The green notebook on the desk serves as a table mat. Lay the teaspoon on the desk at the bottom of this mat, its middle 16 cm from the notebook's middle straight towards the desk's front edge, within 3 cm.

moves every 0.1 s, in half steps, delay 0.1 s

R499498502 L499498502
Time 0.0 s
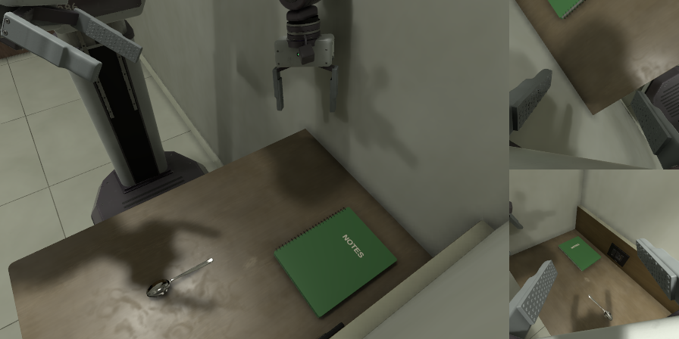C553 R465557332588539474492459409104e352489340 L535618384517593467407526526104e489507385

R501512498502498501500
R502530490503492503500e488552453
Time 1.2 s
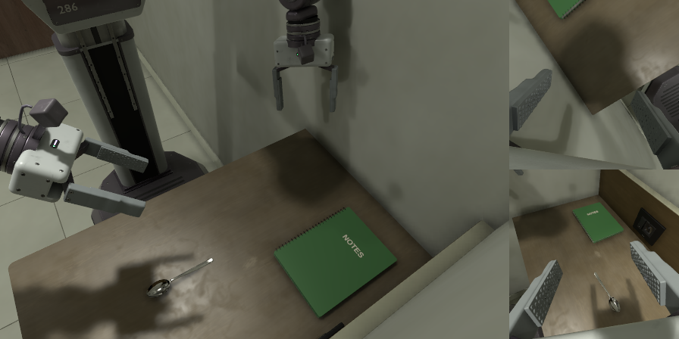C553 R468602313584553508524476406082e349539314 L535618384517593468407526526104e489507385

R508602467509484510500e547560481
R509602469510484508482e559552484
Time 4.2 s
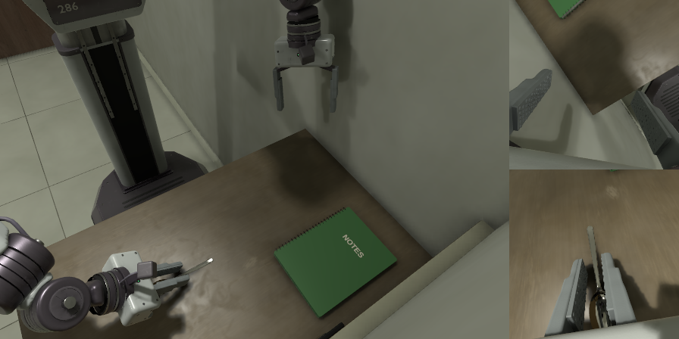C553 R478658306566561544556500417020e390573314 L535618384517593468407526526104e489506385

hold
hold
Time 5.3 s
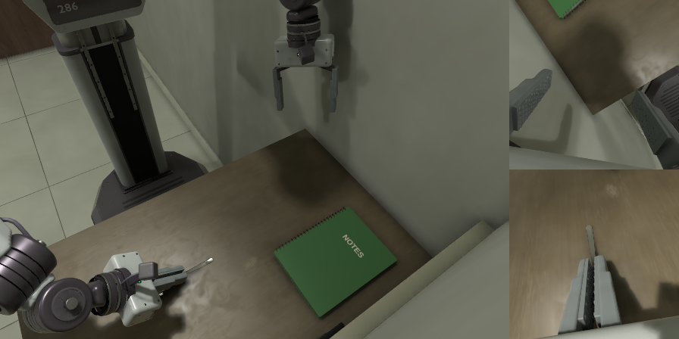C553 R478658306566561544556500417005e390573314 L535618384517593468407526526104e489506385

R502464505
R504460508
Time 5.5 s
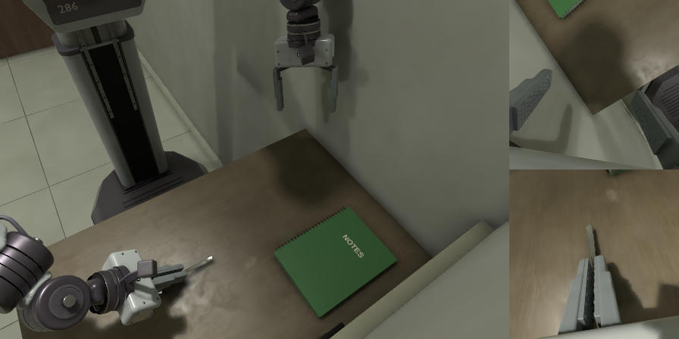C553 R478654306566561544555500417005e388571313 L535618384517593468407526526104e489506385

R507462509
R507470509
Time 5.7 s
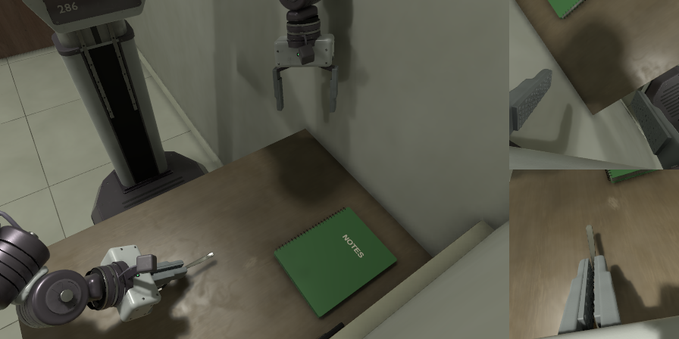C553 R478651307566561544556500417005e388568312 L535618384517593468407526526104e489506385

R506484507
hold
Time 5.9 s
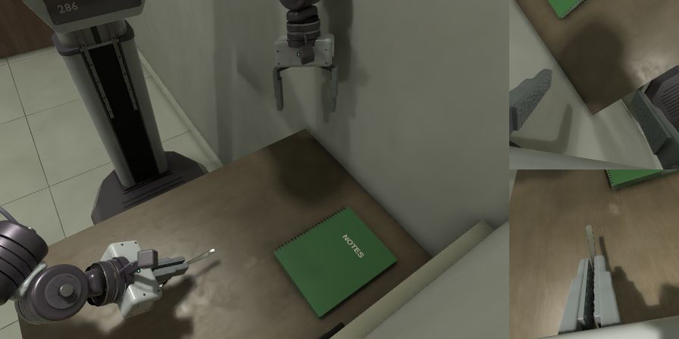C553 R479649307565561544556500417005e388566312 L535618384517593468407526526104e489506385

hold
hold
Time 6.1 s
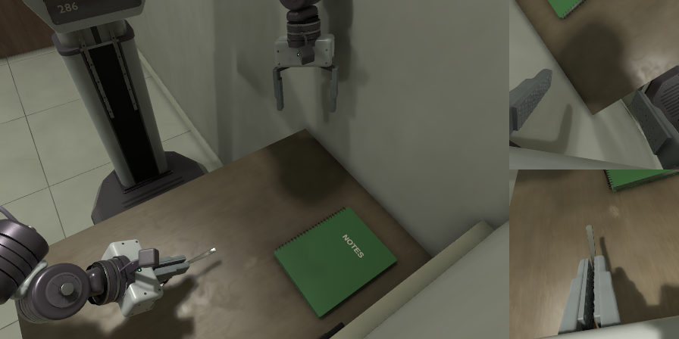C553 R479649307566561544556500417005e388566312 L535618384517593468407526526104e489506385

R513494517
R528490534
R549488552
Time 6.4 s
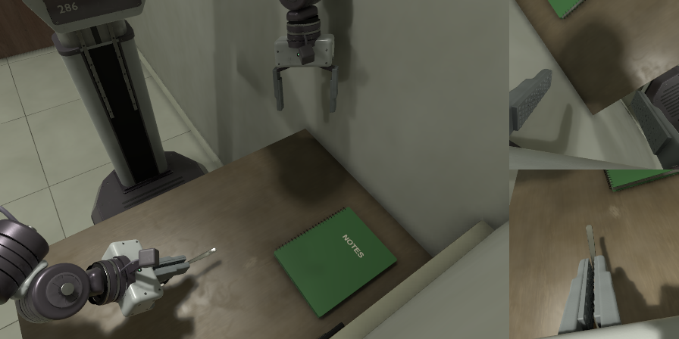C553 R481648309566561544556500417005e389566312 L535618383517593468407526526104e489506385

R561490561
R571492567
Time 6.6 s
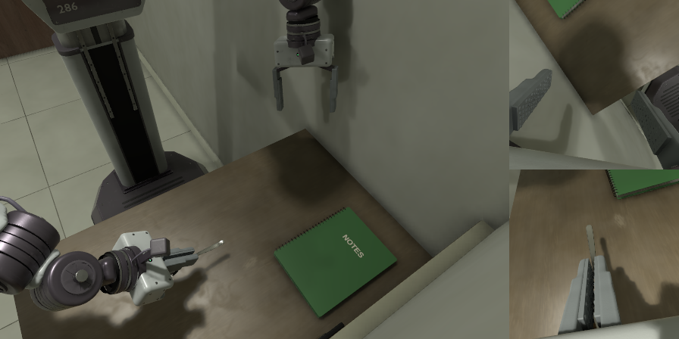C553 R488647316565561544556500417005e392566313 L535618384517593468407526526104e489506385

R577492569500502500500
R580494572
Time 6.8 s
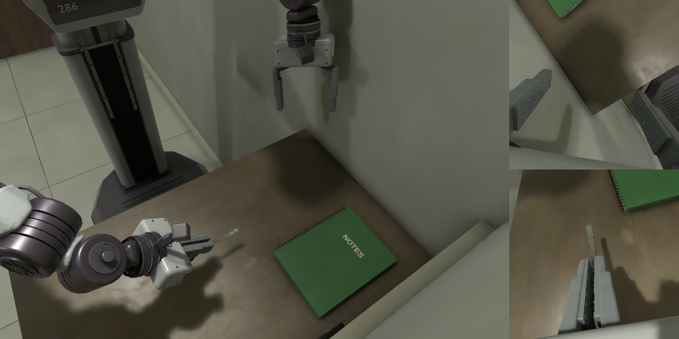C553 R496647322566561544555501417005e397566314 L535618384517593468407526526104e489506385

R579498570
R579500568
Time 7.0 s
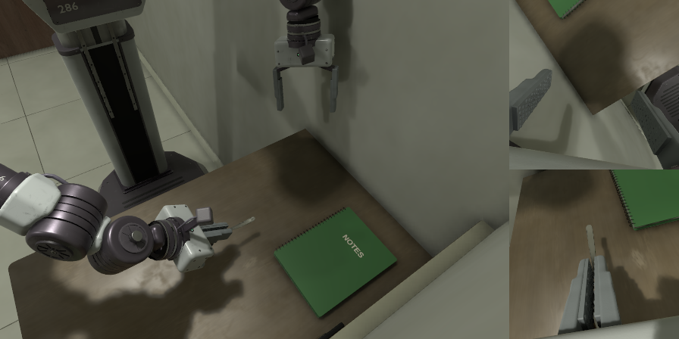C553 R502647328566561544555501417005e404567316 L535618384517593468407526526104e489506385

R580504566
R580508566
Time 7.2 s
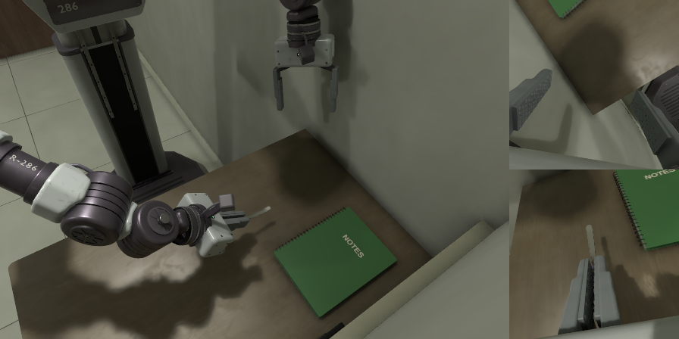C553 R510647334566561544555501417005e411569320 L535618384517593468407526526104e489506385

R579514563498502499500
R572518559
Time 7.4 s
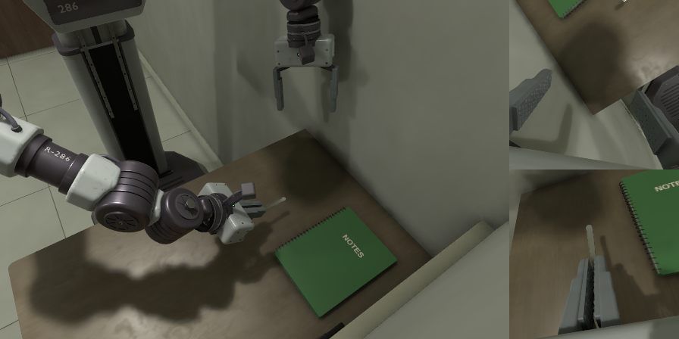C553 R521649342566561544555501416005e418571324 L535618384517593468407526526104e489506385

R562524551
R546526538
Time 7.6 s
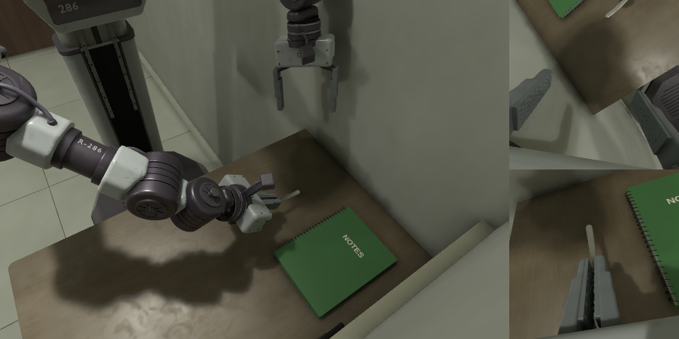C553 R526650346566562543555500416005e425574329 L535618384516593468407526526104e489506385

R533528527
R520526516
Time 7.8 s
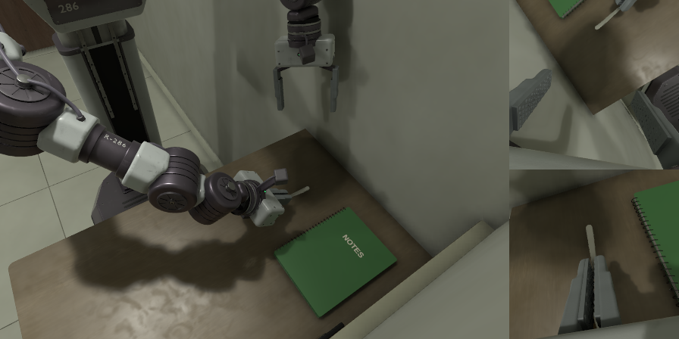C553 R531653350566562543555500416005e429577334 L535618384516593467407526526104e489506385

R509522510
R500514504
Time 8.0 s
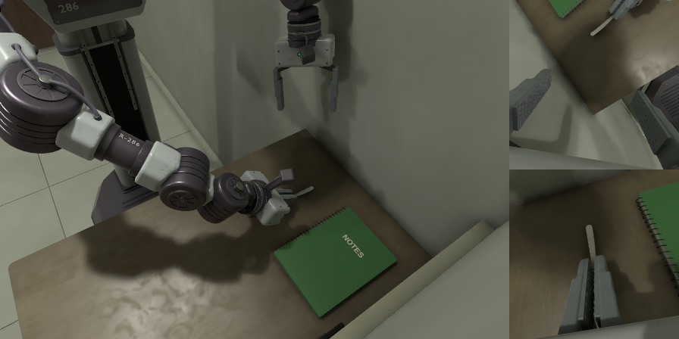C553 R533656351566562543555500416005e431580337 L535618384516593467407526526104e489506385

R497508503
R497502501
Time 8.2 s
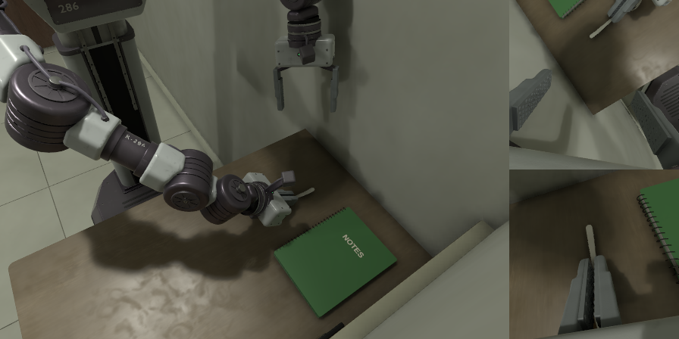C553 R533658351566562543554500416005e431581337 L535618384516593467407526526104e489506385

hold
hold
